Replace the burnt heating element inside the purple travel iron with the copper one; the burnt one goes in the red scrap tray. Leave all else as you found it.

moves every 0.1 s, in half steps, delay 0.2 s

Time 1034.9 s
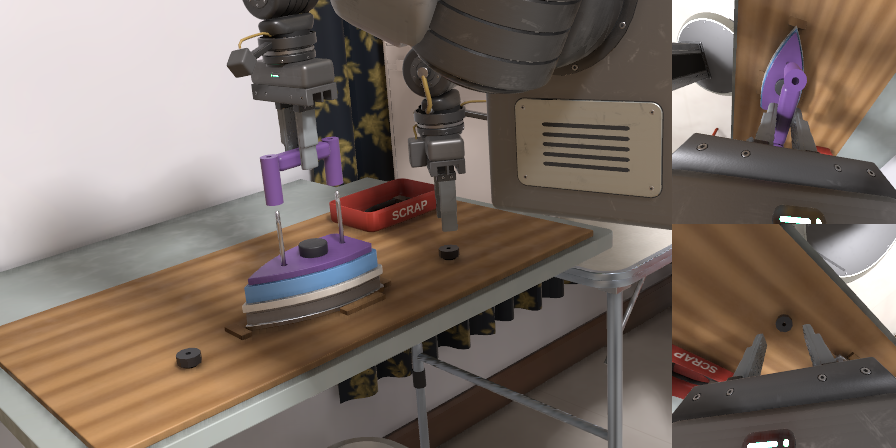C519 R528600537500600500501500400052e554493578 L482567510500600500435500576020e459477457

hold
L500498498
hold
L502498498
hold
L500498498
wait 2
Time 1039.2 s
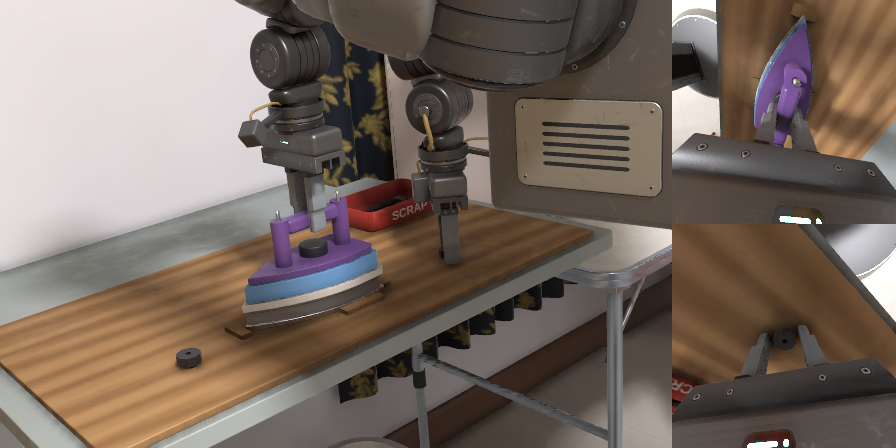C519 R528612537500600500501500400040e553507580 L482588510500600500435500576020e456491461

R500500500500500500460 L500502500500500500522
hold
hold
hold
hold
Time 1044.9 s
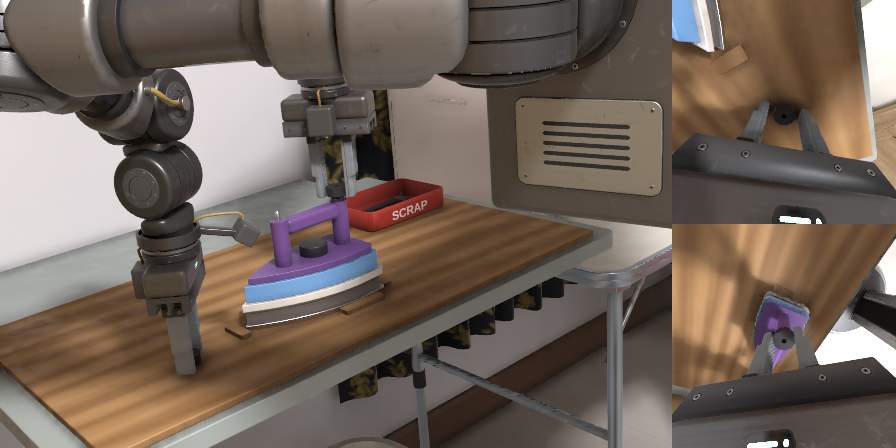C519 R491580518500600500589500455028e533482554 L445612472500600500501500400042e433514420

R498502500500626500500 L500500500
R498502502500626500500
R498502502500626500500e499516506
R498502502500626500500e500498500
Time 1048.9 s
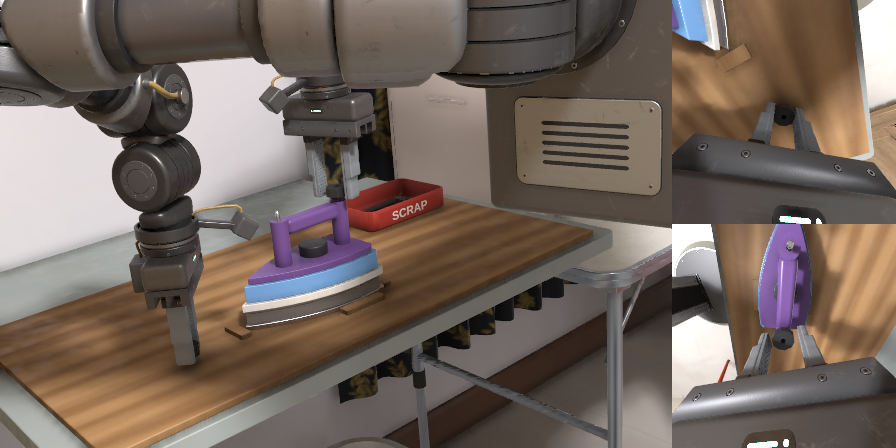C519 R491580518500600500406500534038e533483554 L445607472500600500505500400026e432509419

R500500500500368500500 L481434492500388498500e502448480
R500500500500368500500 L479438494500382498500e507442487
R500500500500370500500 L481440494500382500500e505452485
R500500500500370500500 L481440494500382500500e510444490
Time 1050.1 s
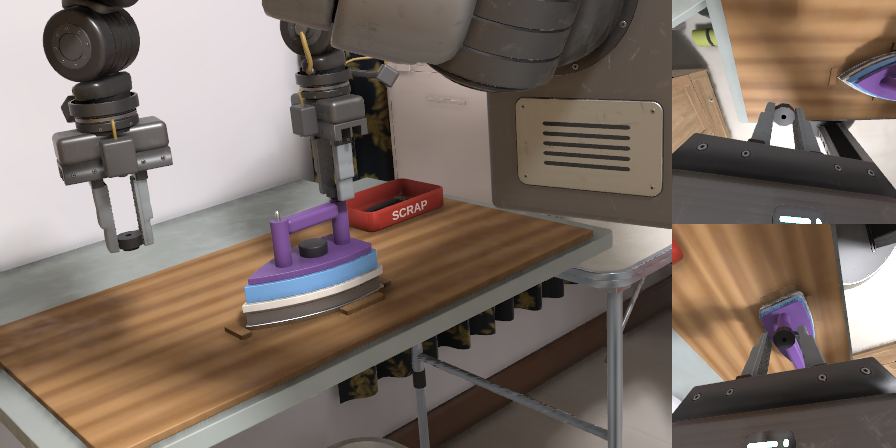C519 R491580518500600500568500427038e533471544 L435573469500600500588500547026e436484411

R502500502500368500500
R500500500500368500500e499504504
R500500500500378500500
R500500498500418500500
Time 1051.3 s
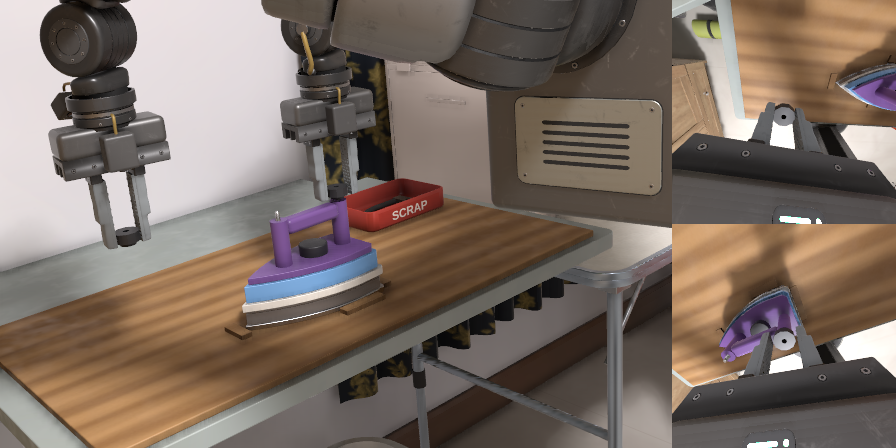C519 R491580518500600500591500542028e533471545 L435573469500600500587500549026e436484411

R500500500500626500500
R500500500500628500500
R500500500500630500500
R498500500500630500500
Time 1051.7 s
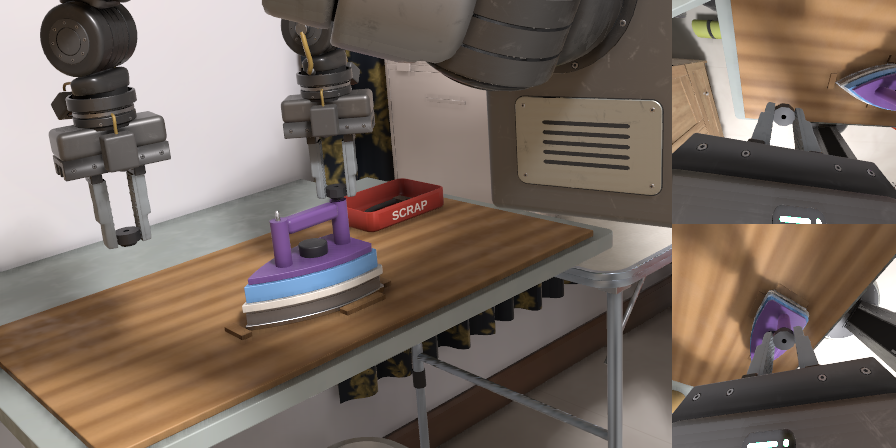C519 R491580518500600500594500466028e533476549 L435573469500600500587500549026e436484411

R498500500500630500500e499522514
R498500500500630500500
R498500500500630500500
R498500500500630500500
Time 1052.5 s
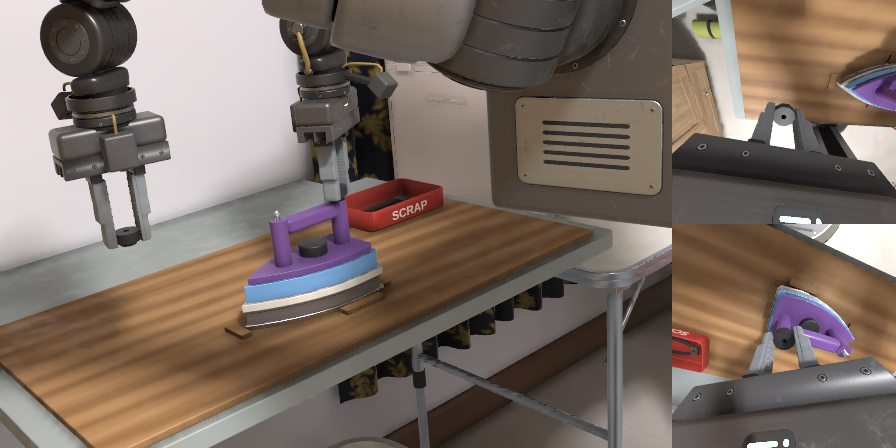C519 R491580518501600500448500415028e533486555 L435573469500600500587500549026e436484411

R500502502502632502500e501506504
R500500502500630502500e502496500
R500500502500628500500
R499500504500630500500e500496498
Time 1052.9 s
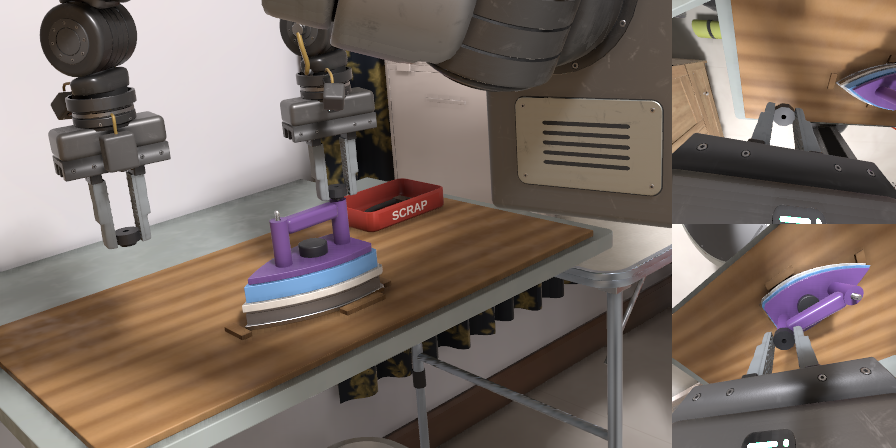C519 R491580518500600500401500485028e533488556 L435573469500600500587500549026e436484411

R499500504500632500500
R500500502500632500500e500494498
R502500502502632500500e500498500
R502500502500630500500
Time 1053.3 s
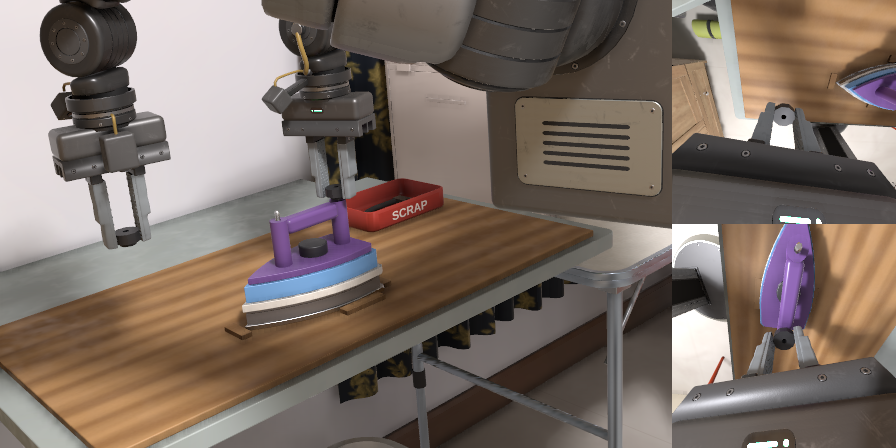C519 R491580518500600500425500567028e533489556 L435573468500600500587500549026e436484411

R502500502500628500500e501512506
R502500502500622500500e500498498
R502500502500582500500
hold
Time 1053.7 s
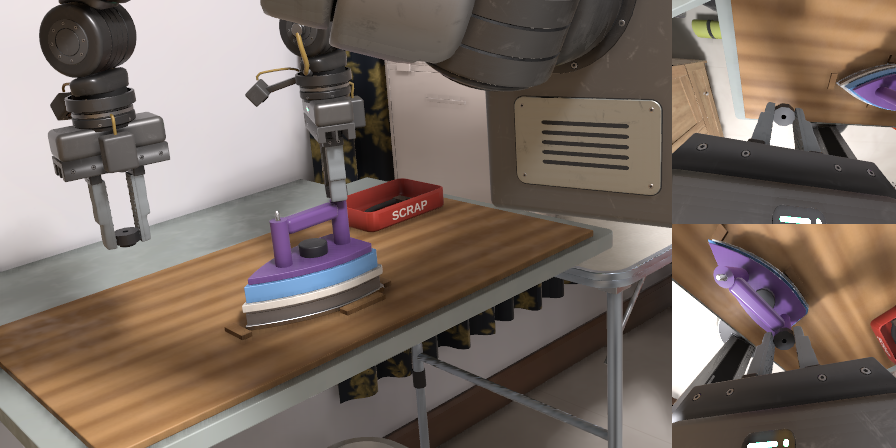C519 R491580518500600500502500600028e533489557 L435573469500600500587500549026e436484411

hold
hold
R502500500500482500510
R502500500500460500509
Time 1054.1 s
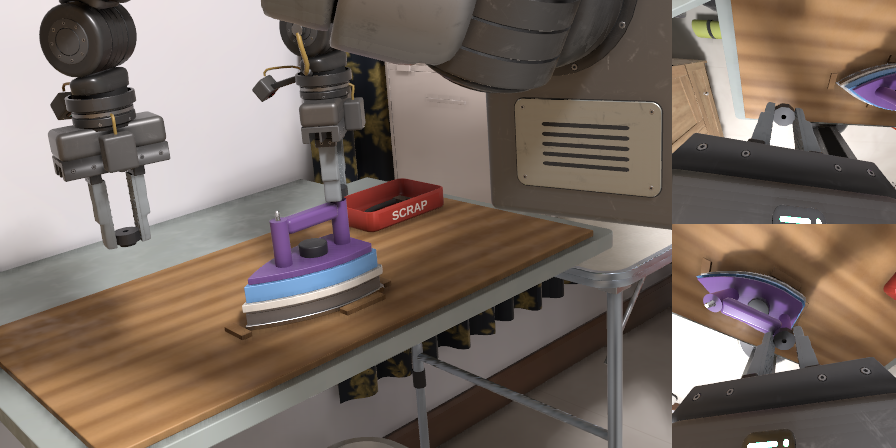C519 R491580518500600500518500598028e533489557 L435573469500600500587500549026e436484411

R502500500500422500500e500480490
R502500500500392500500
R500498500500372500500
R500500498500370500500e499474485
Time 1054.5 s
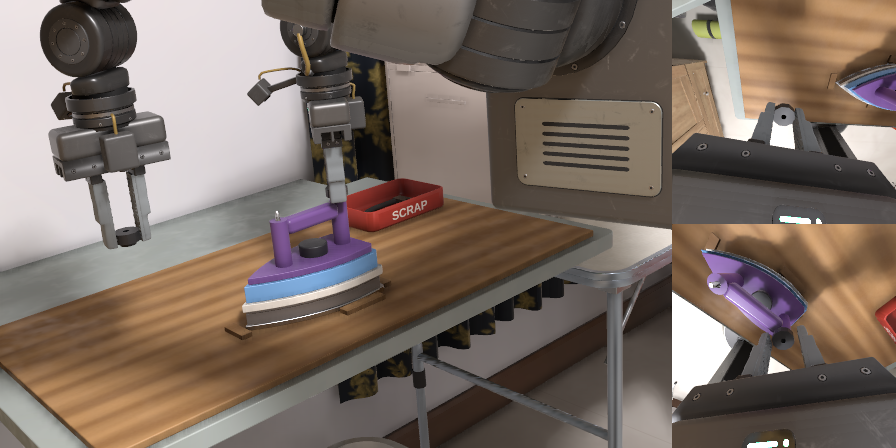C519 R491580518500600500472500596037e533486555 L435573469500600500587500549026e436484411

R500500500500368500500
R500500500500368500500
R500498500500370500500e501474484
R500498500500368500500
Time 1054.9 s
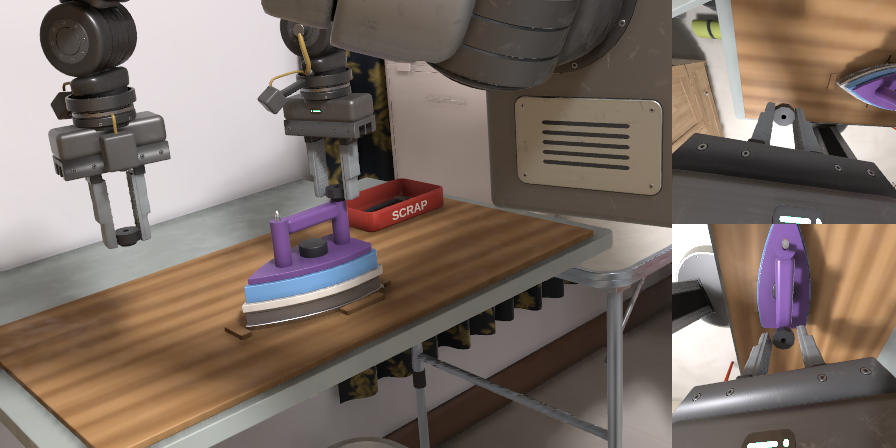C519 R491580518500600500408500539037e533481553 L435573469500600500587500549026e436484411

R500500500500368500500
R502500500500368500500e500474480
R500500500500368500500
R500498500500368500500
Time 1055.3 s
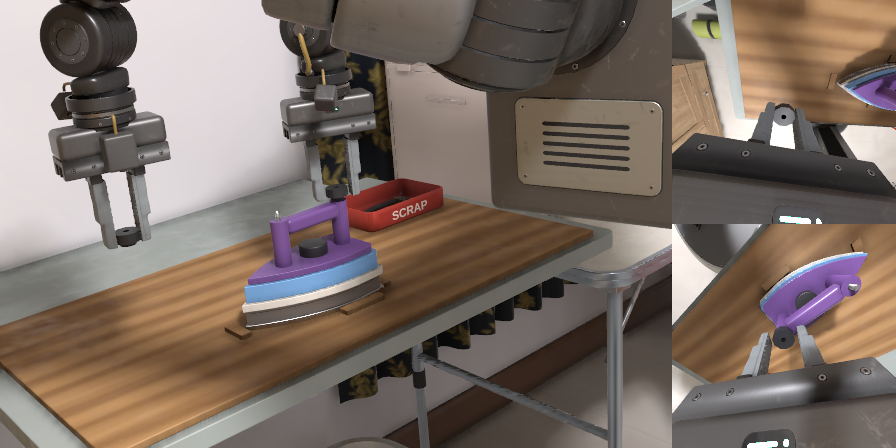C519 R491580518500600500411500453037e533476549 L435573469500600500587500549026e436484411

R500500500500368500500e500474478
R502500500500366500500e501482486
R500500500500368500500
R500500500498368500500e500496498
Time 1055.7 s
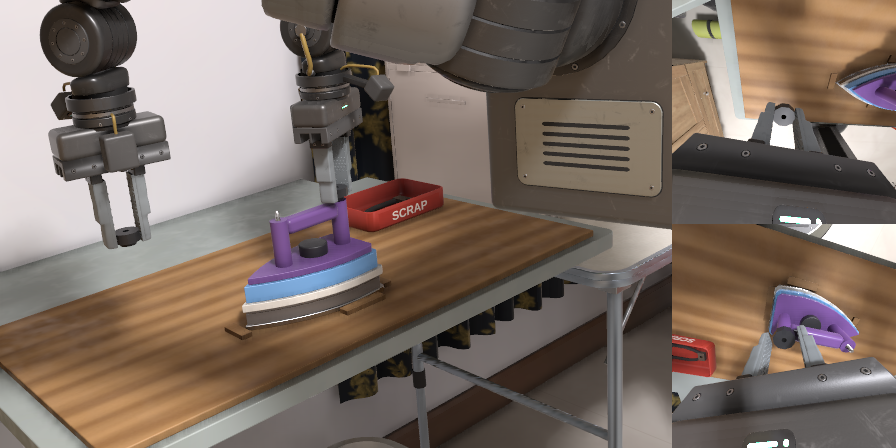C519 R491580518500600501481501402037e533472545 L435573469500600500587500549026e436484411

R500500500498370500500e502500502
R500498500500370500500e501502504
R500500500500370500500e501502504
R500500500500368500500
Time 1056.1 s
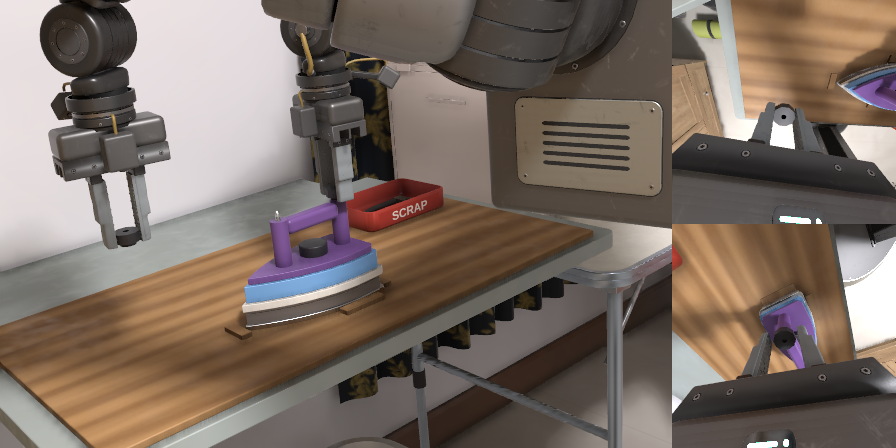C519 R491580518500600500564500423037e533471545 L435573469500600500587500549026e436484411

R500500500500368500500e502500502
R500498500500370500500
R500500500500368500500e501504506
R500500500500376500500
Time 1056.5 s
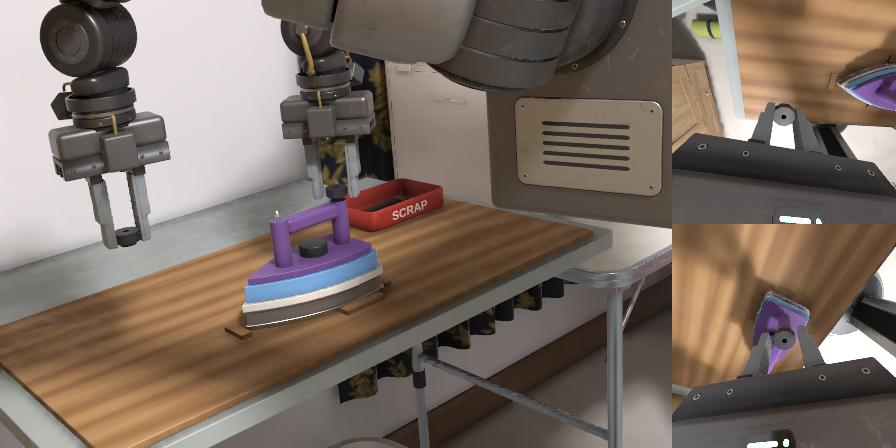C519 R491580518500600500600500502037e533471544 L435573469500600500587500549026e436484411

R500500500500418500500
hold
R502500500500494500500
hold
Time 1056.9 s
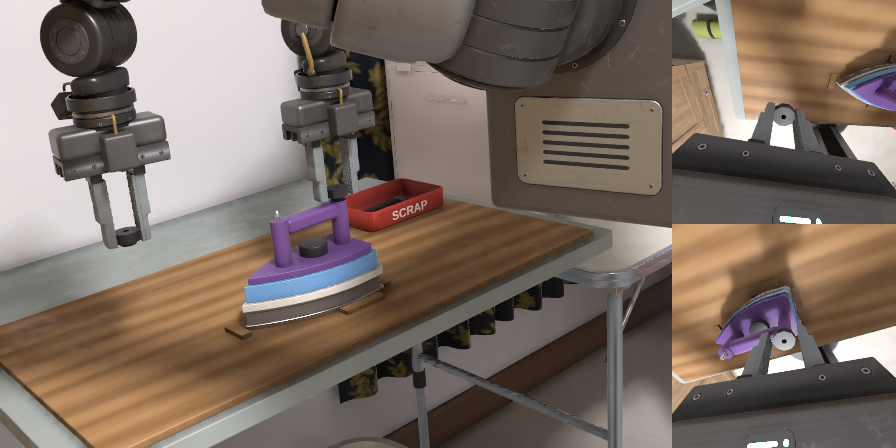C519 R491580518500600500582500557037e533470544 L435573469500600500587500549026e436484411

R500500500
R500500500500510500463
R500498498500526500500
R500498500500556500500
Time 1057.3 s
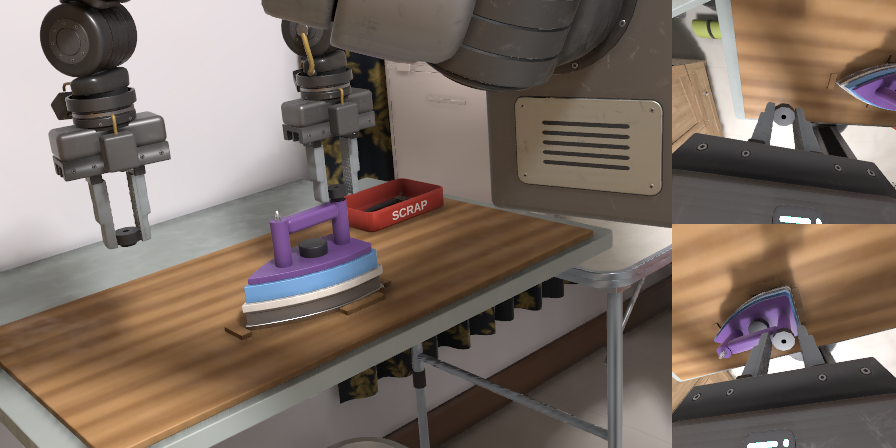C519 R491580518500600500583500555036e533471544 L435573469500600500587500549026e436484411

R500498500500592500500
R500498500500620500500
R500500500500630500500
R500500500500632500500
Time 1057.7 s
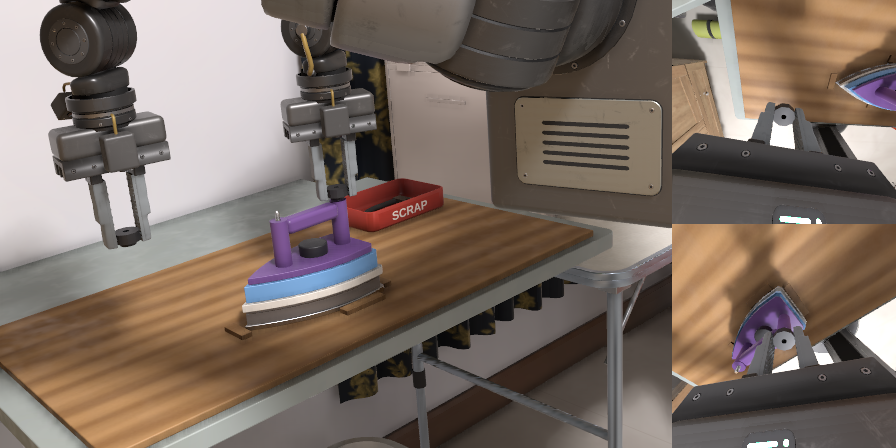C519 R491581518500600500600500504027e533474547 L435573469500600500587500549026e436484411

R500500500500632500500e500522518
R498500500500630500500
R498500500500632500500
R498500500500632500500
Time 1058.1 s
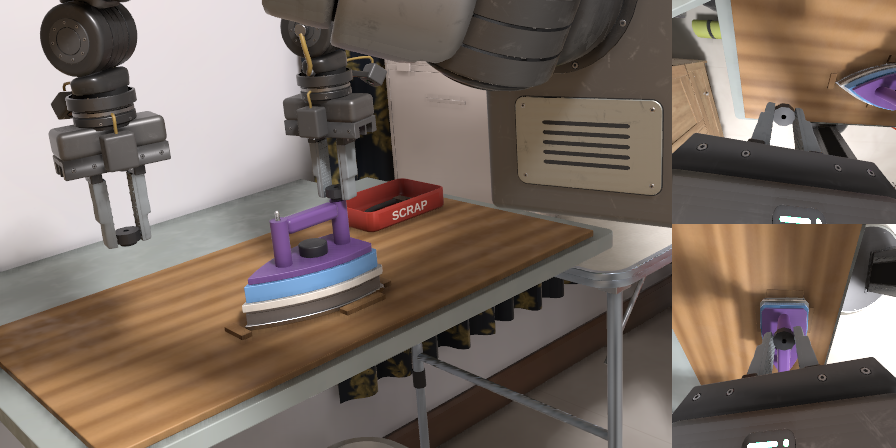C519 R491581518500600500566500425027e533479551 L435573469500600500587500549026e436484411

R498500500500632502500e501522515
R498500500500632502500
R498500500500632500500
R498500502500632500500
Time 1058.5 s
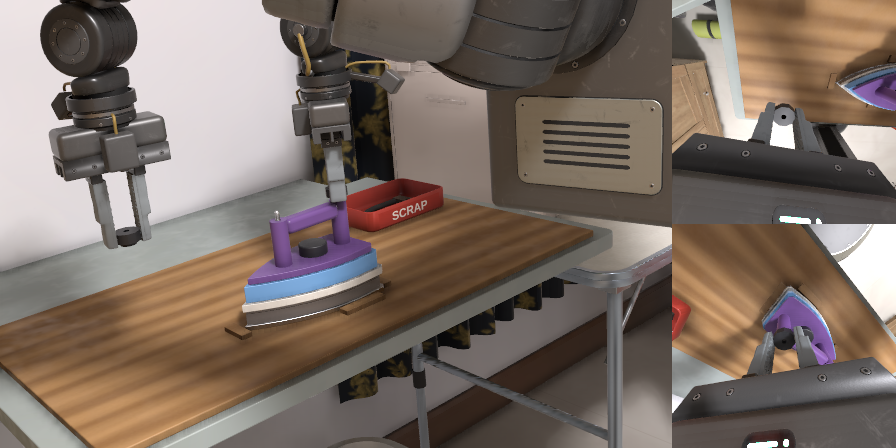C519 R491581518500600500483500401027e533483554 L435573469500600500587500549026e436484411

R498500502500632500500
R500500502500630500500e500522510
R500500502502630500500e500500500
R500500502502632500500e500496498
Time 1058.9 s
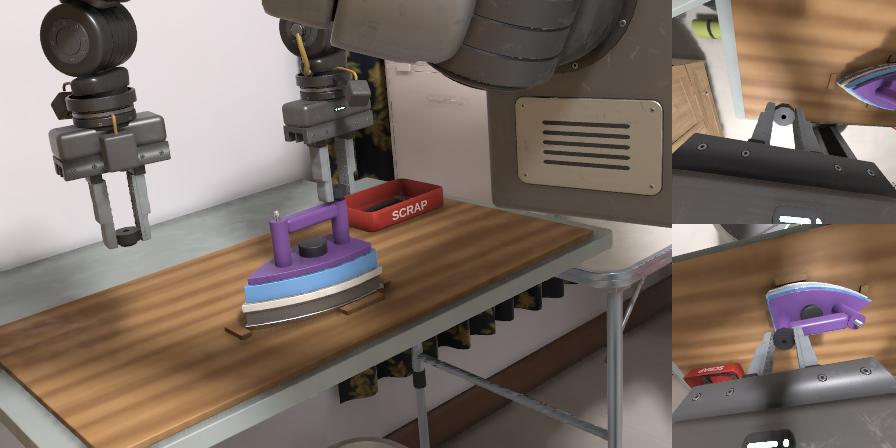C519 R491581518500600500413500451027e533489557 L435573469500600500587500549026e436484411

R500500502502630500500e500500500
R500500502500632500500e502496500
R500500502500630500500
R502500502500630500500e500494498
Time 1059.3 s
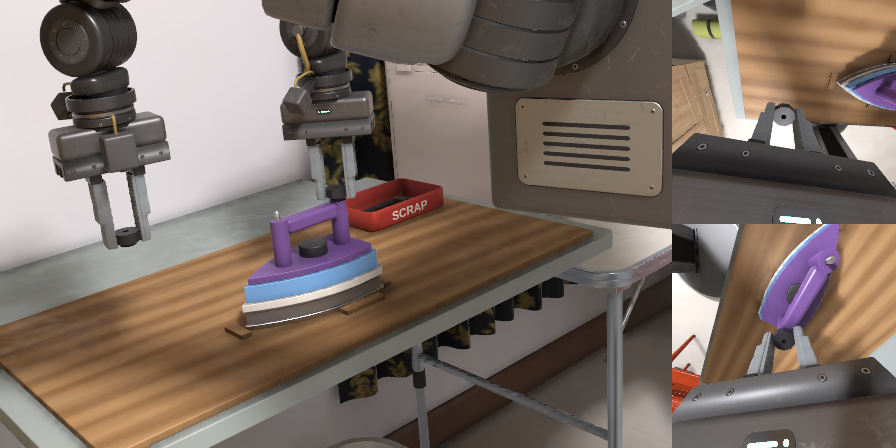C519 R491581518500600500407500537027e533489556 L435573469500600500587500549026e436484411

R502500502500632500500
R502500502500632500500e500504502
R502500502500630500500e500508502
R502500502500604500500e501492496
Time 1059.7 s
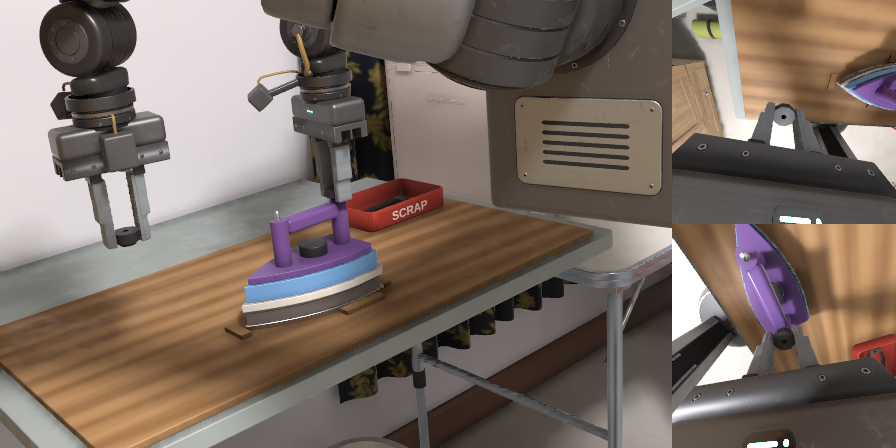C519 R491581518500600500470500595027e533489557 L435573469500600500587500549026e436484411

R502500500500558500500
R502500500500518500500
hold
hold
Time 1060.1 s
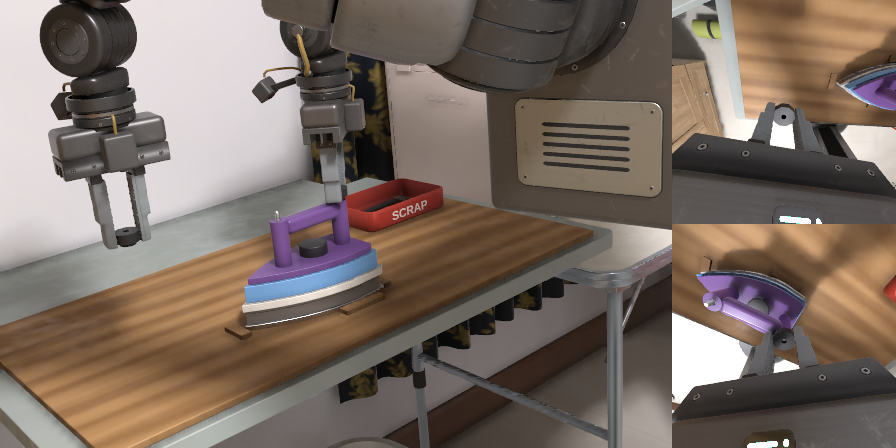C519 R491581518500600500517500599027e533489557 L435573469500600500587500549026e436484411

R502500500500482500510
R502500500500460500500
R502500500500422500500
R502498500500390500500e500474488
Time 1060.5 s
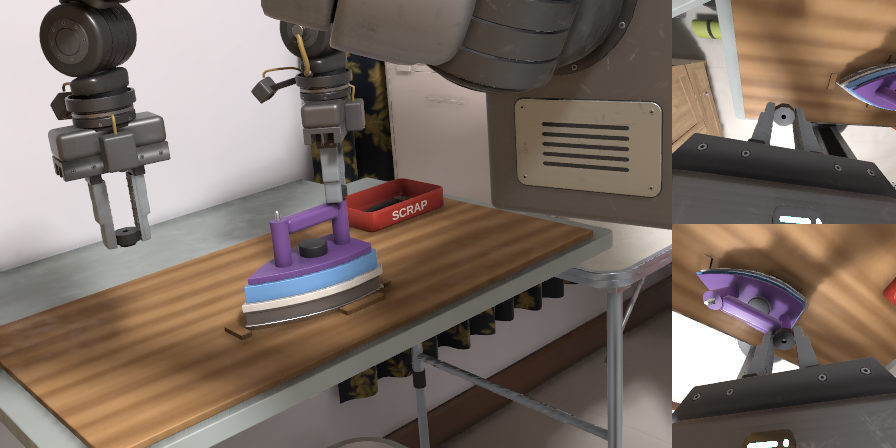C519 R491581518500600500506500600030e533488556 L435573469500600500587500549026e436484411

R500498500500374500500
R500498500500370500500
R500500498500368500500e499474484
R500500500500368500500
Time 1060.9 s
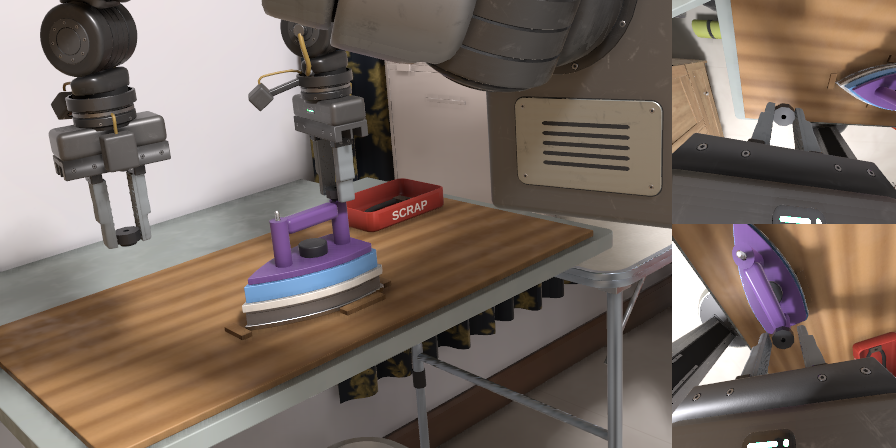C519 R491581518500600500433500575037e533484554 L435573469500600500587500549026e436484411

R500500500500368500500
R500500500500370500500e500474482
R500498500500370500500
R500498500500368500500
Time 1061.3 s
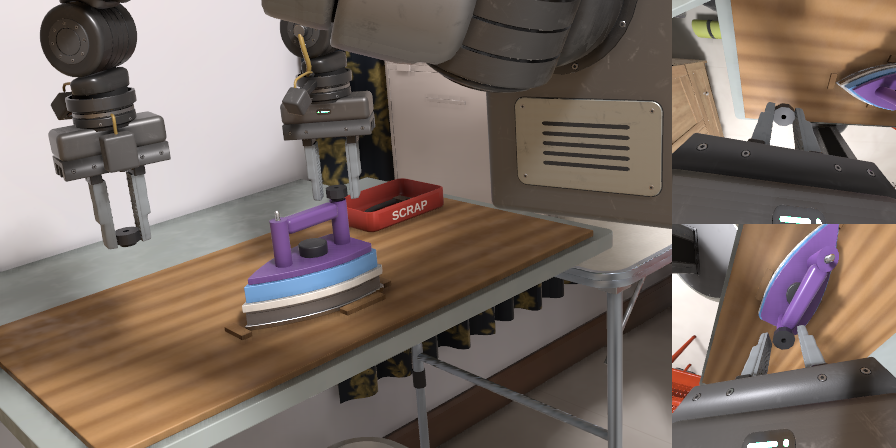C519 R491581518500600500400500495037e533479551 L435573469500600500587500549026e436484411

R502500500500368500500e500476482
R502500500500368500500
R500500500500370500500
R500500500500370500500
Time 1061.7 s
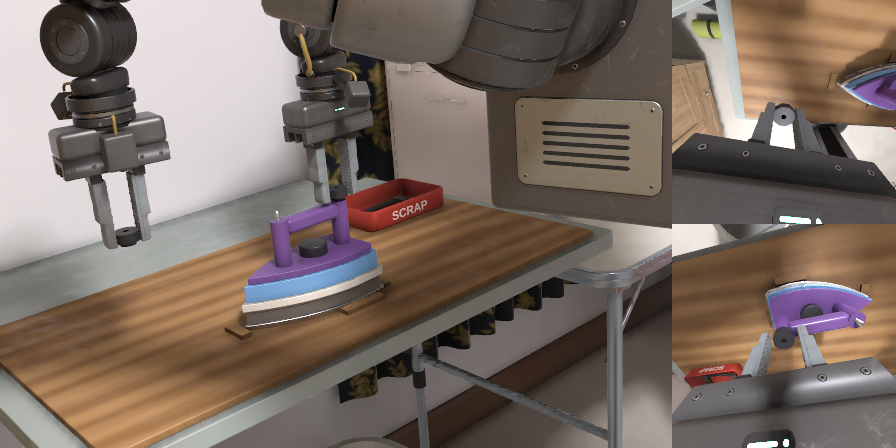C519 R491581518500600500442500419037e533474547 L435573469500600500587500549026e436484411

R500500502500368500500e502490492
R500498500498370500500e502498500
R500500500498370500500e502500502
R500500500500370502500e501502504
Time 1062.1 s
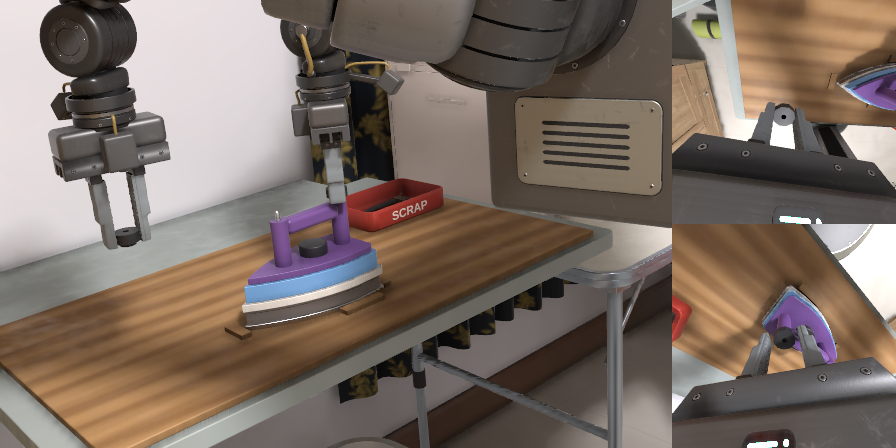C519 R491581518500600500526500403037e533472545 L435573469500600500587500549026e436484411

R500500500500370502500
R500500500500370500500e502500502
R502498500500370500500e500502500
R500500500500370500500e500500500
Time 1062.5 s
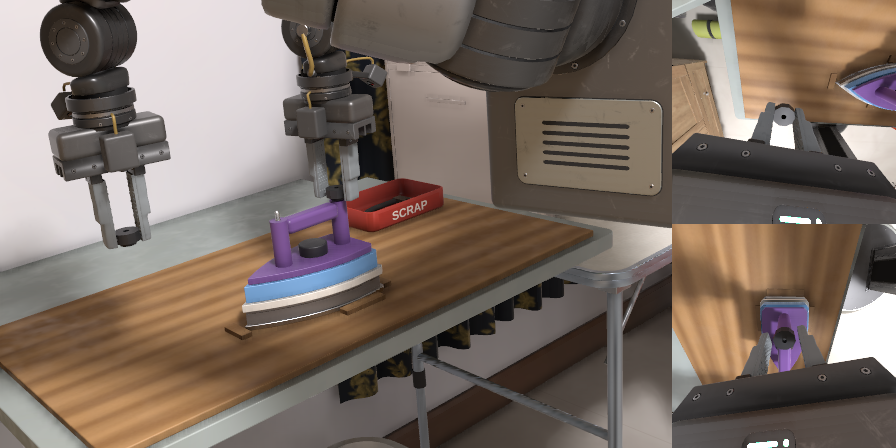C519 R491581518500600500591500460037e533471545 L435573469500600500587500549026e436484411

R500500500500368500500e500500500
R500500500500376500500
R500500498500418500500
hold
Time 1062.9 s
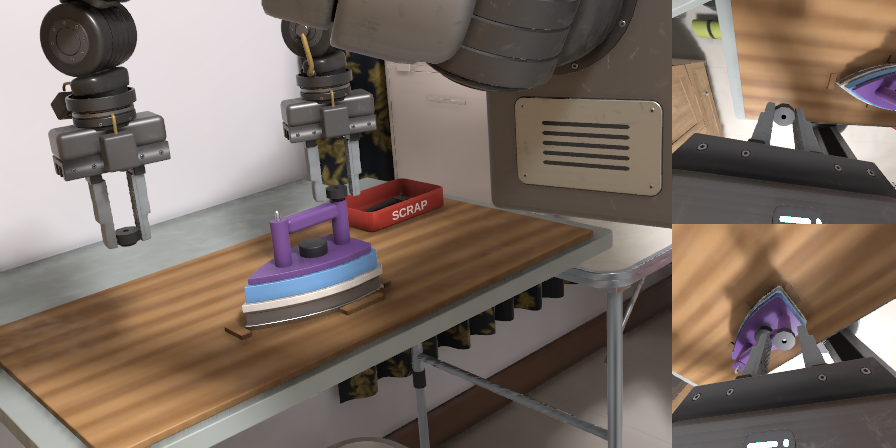C519 R491581518500600500590500544037e533471545 L435573469500600500587500549026e436484411

R500500500500492500500
hold
hold
hold
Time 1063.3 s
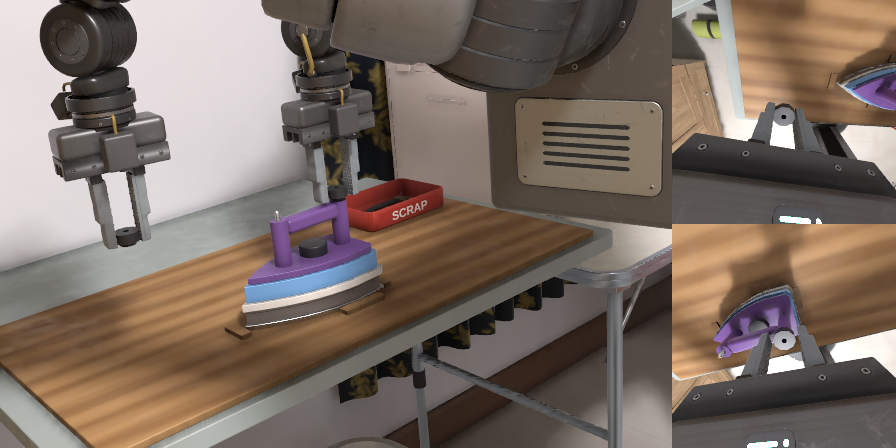C519 R491581518500600500581500558037e533471544 L435573469500600500587500549026e436484411

R502498500500518500462
R502498498500542500500
R500500500500578500500
R500500500500608500500
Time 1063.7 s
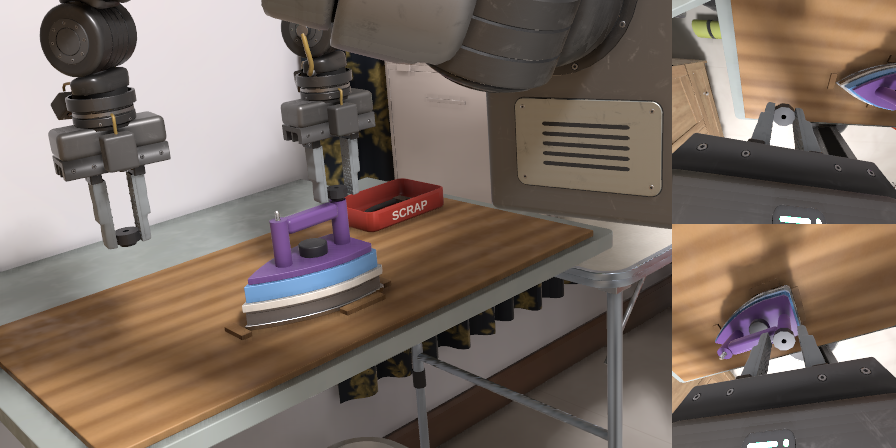C519 R491581518500600500588500548037e533471545 L435573469500600500587500549026e436484411

R500500500500626500500
R500500500500630500500
R500500500500632500500e499522516
R500500500500632500500
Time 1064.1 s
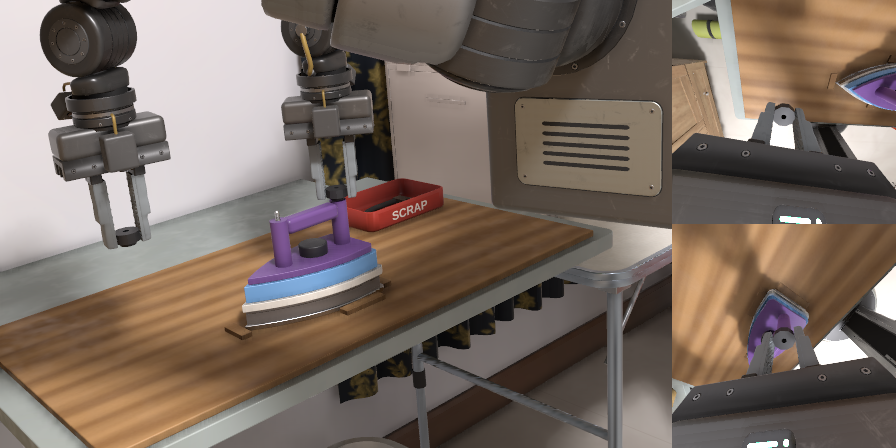C519 R491581518500600500596500472028e533476549 L435573469500600500587500549026e436484411

R500500500500632500500
R500500500500630500500
R500500500500632500500
R500500500500630500500e500522512
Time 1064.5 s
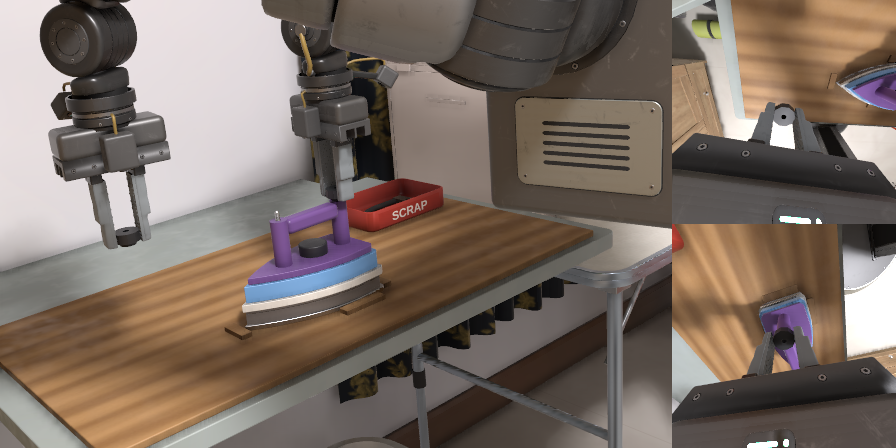C519 R491581518500600500538500407028e533481553 L435573469500600500587500549026e436484411

R500500500500632500500
R500500502500632500500
R500500502500630500500
R500500502500632500500e498520508
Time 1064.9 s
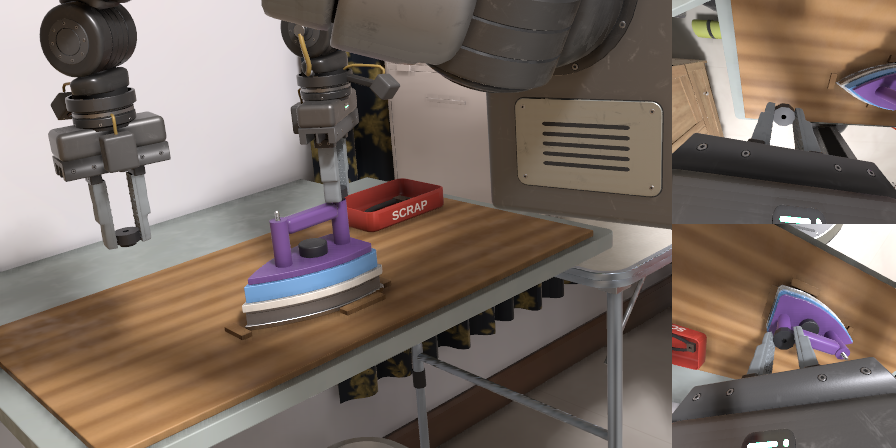C519 R491581518500600500452500412028e533486555 L435573469500600500587500549026e436484411

R500500502500632500500e499510504
R500500502500630500500e500500500
R500500502500632500500
R500500502500634500500e500498500
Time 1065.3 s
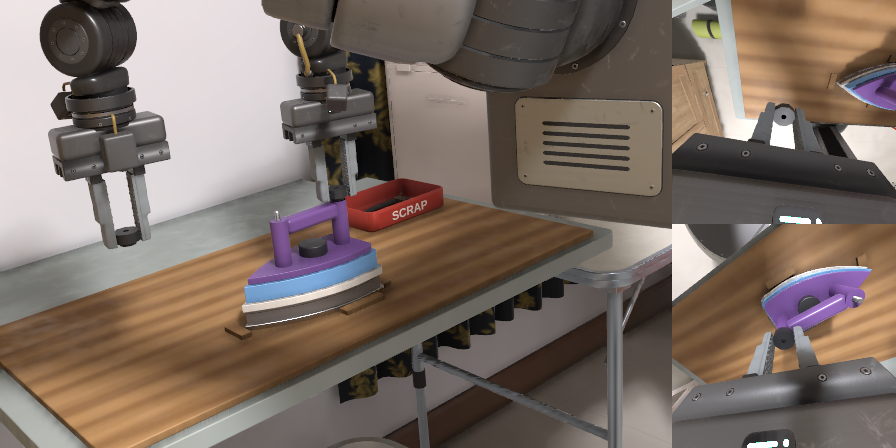C519 R491581518500600500402500481028e533488556 L435573469500600500587500549026e436484411

R500500502500632500500e500498500
R500500502500630500500e500500500
R502500502500630500500e502498500
R502500502500630500500
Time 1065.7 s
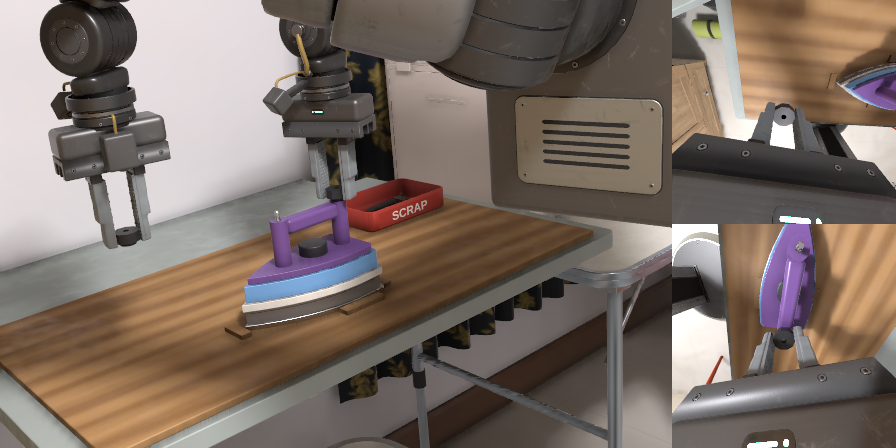C519 R491581518500600500424500565028e533489556 L435573469500600500587500549026e436484411

R502500502500632500500e501512506
R502500502500626500500e500500500
R502500500500582500500
R502500500500534500500
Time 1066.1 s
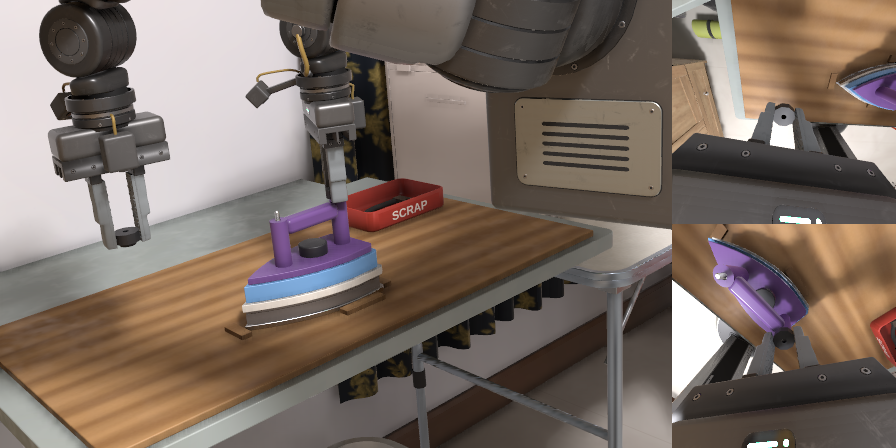C519 R491581518500600500502500600028e533490557 L435573469500600500587500549026e436484411

R502500500500506500500
hold
hold
R502500500500482500510e501490496
R502500500500460500509
